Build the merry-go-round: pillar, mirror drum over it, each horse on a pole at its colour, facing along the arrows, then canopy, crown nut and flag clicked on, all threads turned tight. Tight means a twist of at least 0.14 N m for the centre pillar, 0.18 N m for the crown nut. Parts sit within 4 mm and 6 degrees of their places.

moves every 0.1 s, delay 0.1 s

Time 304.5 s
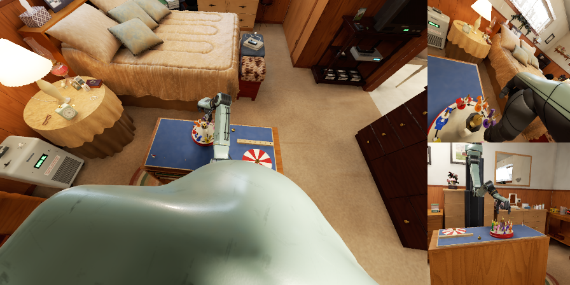C562 R485688402496600505434494575051t519507649i519602649m508552590r487548579e505652300 E521562

R543504473t501510487i502491484
R544505473498499499500t502509484i502494490
R544505473i501496494
R543506473t501505492i501497497
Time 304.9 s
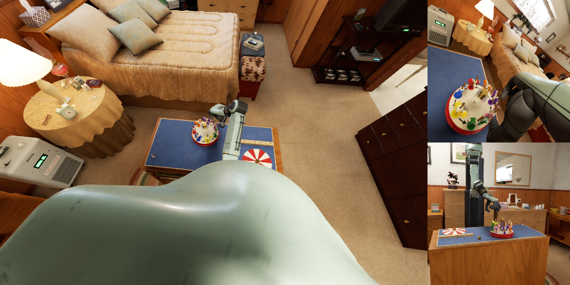C562 R504689389497600504433495574032t521520634i522590633m508552590r487548579e511657291 E521562

R543507472t500502499i500499500
R544508473498499499500t500504499i501497499m500500497r500500498
R544509473t500501499i500499500m500501500r500500501
R543509473i500499499r500500501
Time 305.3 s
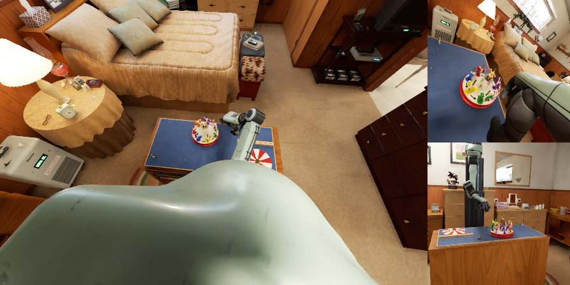C562 R523691376498600503432496573026t522524631i522587631m508552588r487548578e516659283 E521562

R543510473499499499500t500503498i500498499m500500499r500500499
R543512473498499499500t500501499i500501500m500500501r500500501
R543513473498499499500i500501500r500500501
R542515474m500500501r500500501
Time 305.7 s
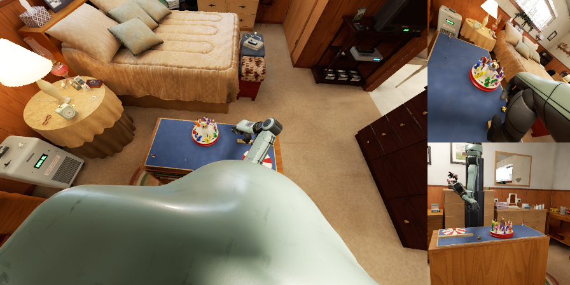C562 R541695363498600502432497573024t522526628i522587630m508553589r487548579e521660278 E521562

R542517474
R541520475498500499500
R540523476
R538528477499499498500
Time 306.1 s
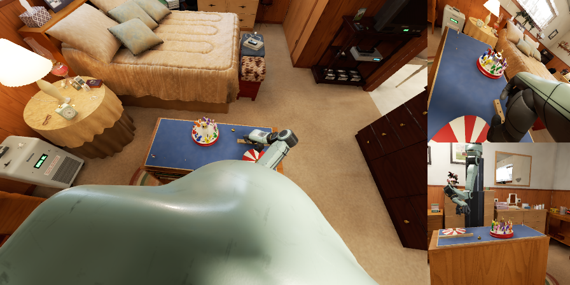C562 R559702351498600501431498573025t522526628i522587630m508553590r487548580e526660274 E521562

R534532479
R526535484
R517534490
R509528496499500499500
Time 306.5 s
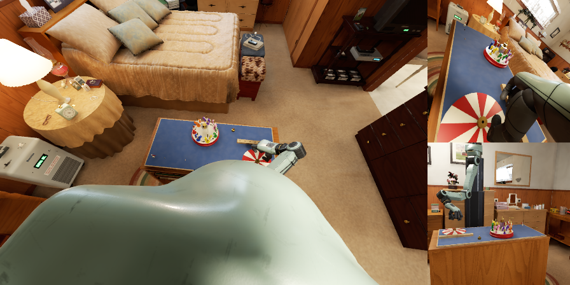C562 R572716342499600501431499572025t522525628i522587630m508553590r487548580e531659273 E521562

R504519500
R502511501
hold
hold
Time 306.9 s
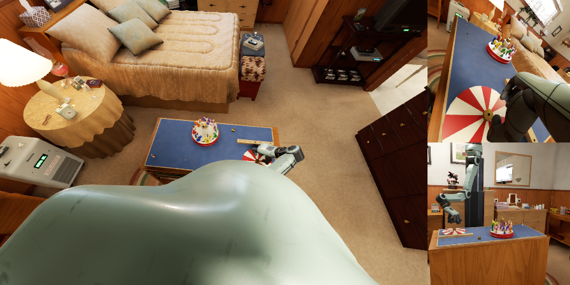C562 R574722341500600500431500572025t522525628i522587630m508553590r487548580e533658273 E521562

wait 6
R501502501
hold
R501502501
hold
R501502501
R501503501
R501508501
R501514501
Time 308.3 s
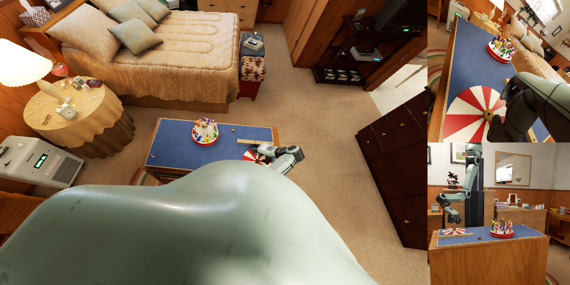C562 R574722340500600500431500572025t522525628i522587630m508553590r487548580e532658273 E521562

R502522502
R502527502
R502525502
R501521501
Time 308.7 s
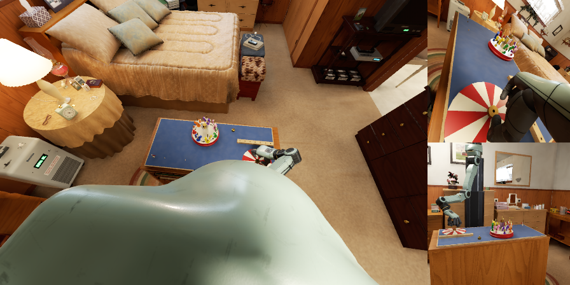C562 R574730340500600500430500572025t522525628i522587630m508553590r487548580e534658274 E521562

R501516501
R501512501
R501507502
hold
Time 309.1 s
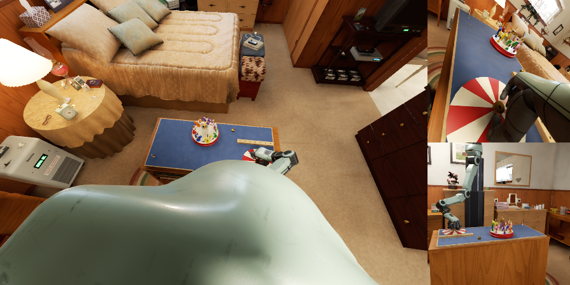C562 R574737340500600500431500572025t522525628i522587630m508553590r487548580e535657275 E521562

hold
Rt501501500i500499500
Rt500505500i500495500
Rt500505500
Ri500495500
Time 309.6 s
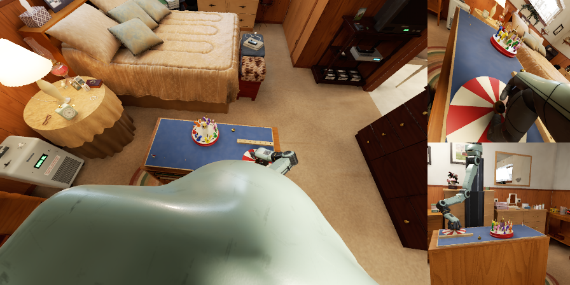C562 R574737340500600500431500572021t522528628i523584630m508553590r487548580e535657275 E521562

Rt500502500i500496500
Ri500496500
Rt500498500i500496500
Rt500497500i500495500
hold
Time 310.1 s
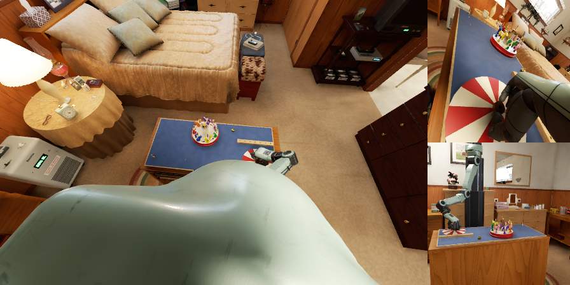C562 R574737340500600500431500572016t522530629i523579630m508553589r487548580e535657275 E521562

Ri500495500
Ri500495500
hold
Ri500495500
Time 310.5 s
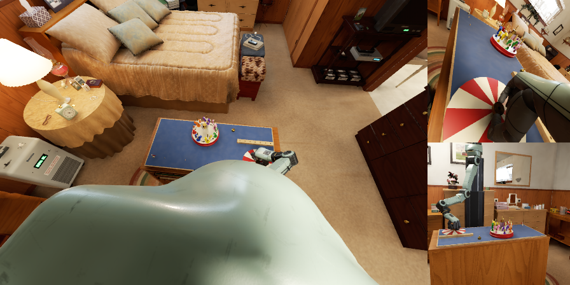C562 R574737341500600500431500572017t522528629i524574630m508553589r487548580e535657275 E521562

Rt500502499i500499499
Rt501505499i501498499m500500497r500500497
Rt501507498i501496498m500500496r500500496
Ri501495498
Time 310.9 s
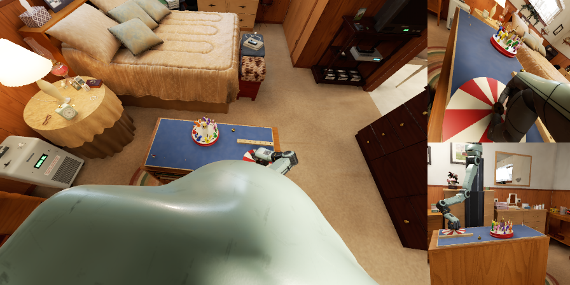C562 R574737340500600500431500572015t522529629i524573630m508553589r487548579e535657275 E521562

Rm500500496r500500496
Rm500500496
Rm500500496r500500497
Rt499502498m500500496r500501497
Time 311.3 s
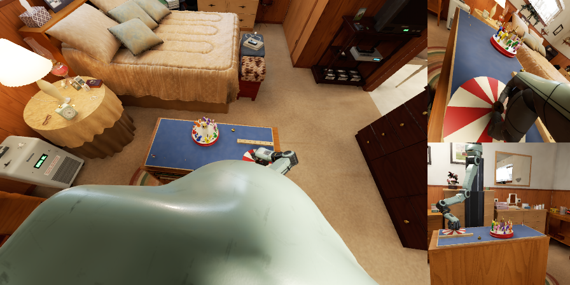C562 R574737340500600500430500572013t523531629i524575630m508553583r487548574e535657275 E521562

R501503501
R501500501m500500497r500501497
R501496501m500500497r500501497
R501489502
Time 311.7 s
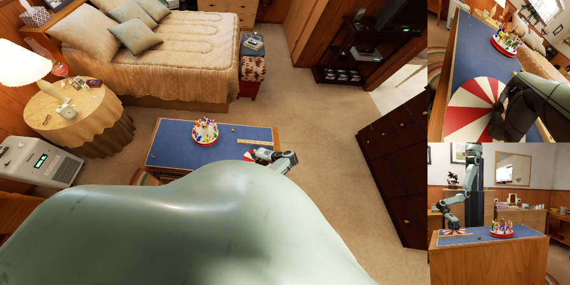C562 R574737340500600500431500572013t523531629i524575631m508553579r487550571e535657275 E521562

R500484503t499500499i500495498m500501498r500501498
R496474505m500501500r500501500
R491465507i501495498
R484461512t500502499i501495498r500501500
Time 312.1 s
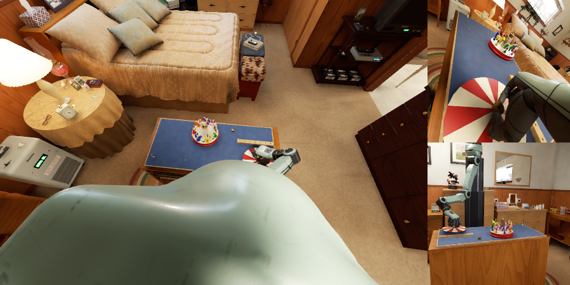C562 R573728341500600500431500572014t522530628i524574631m508553576r487551568e532658273 E521562

R477461516t500503499i501494497m500500499
R471464520t500504499
R467469522
R464474524r500500499
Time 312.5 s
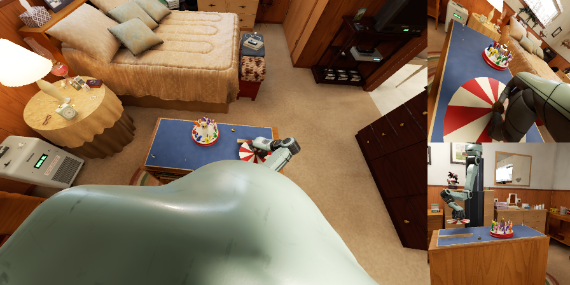C562 R563710347501600500431501572014t523531629i524574630m508554576r487552568e527660273 E521562

R462477526
R461481527
R460483527
R459485527
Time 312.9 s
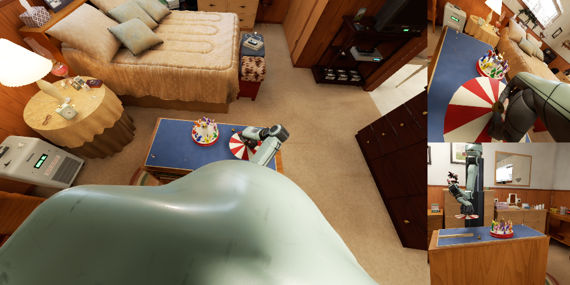C562 R546699358501600500431501572013t523531629i524575631m508554576r487552567e522660276 E521562

R458487528
R458489528
R458491529
R457493529
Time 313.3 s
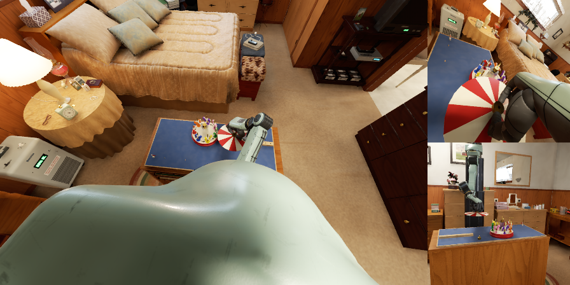C562 R528692369501600499431501572013t523531629i524575631m508554576r487552567e517660280 E521562

R457494528
R457495529
R457497529
R457499529
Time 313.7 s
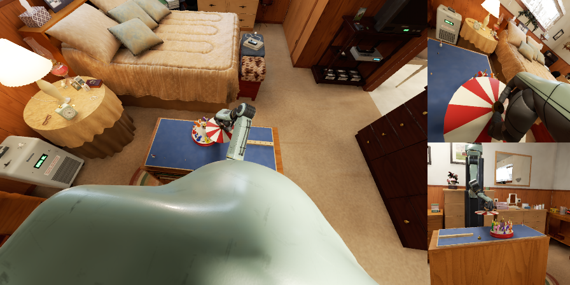C562 R508689382501600499431501572013t523531629i524575631m508554576r487552567e513658288 E521562

R457502528
R461504527
R467506523
R478508516
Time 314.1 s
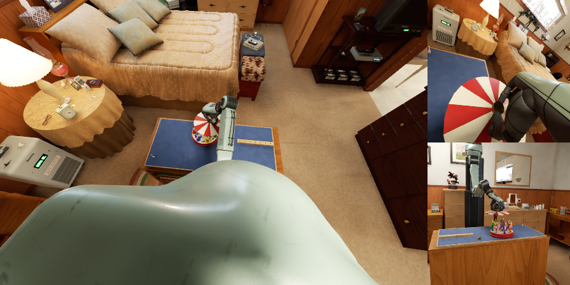C562 R489689393501600499431501572013t523531629i524575631m508554576r487552567e507655296 E521562

R488509510
R496506505
R500503503t498502498
hold
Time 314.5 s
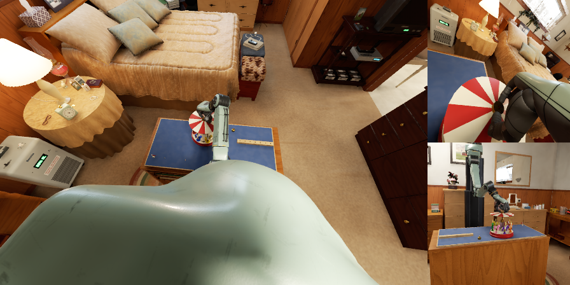C562 R482691398500600500431500572013t523531629i524575631m508554576r487552567e505653299 E521562

hold
hold
hold
hold
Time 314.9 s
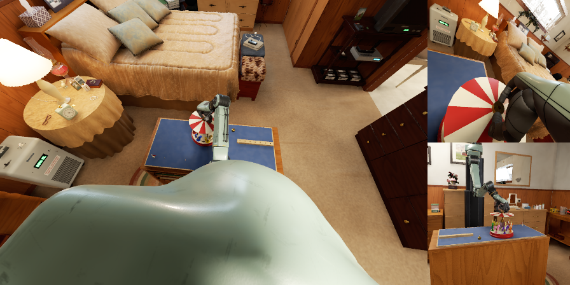C562 R483691398500600500431500572014t522531629i524574631m508554576r487552567e505653299 E521562

R500505503500499501500
R499508504
R499509504
R500508503
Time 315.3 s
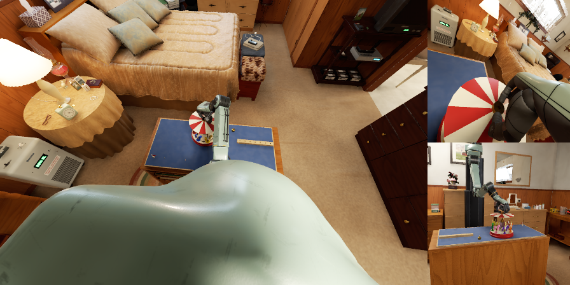C562 R482693398499600500430499571014t522531629i524574631m508554576r487552567e505653299 E521562

R500507502
R500507501
R500507501
R500506502
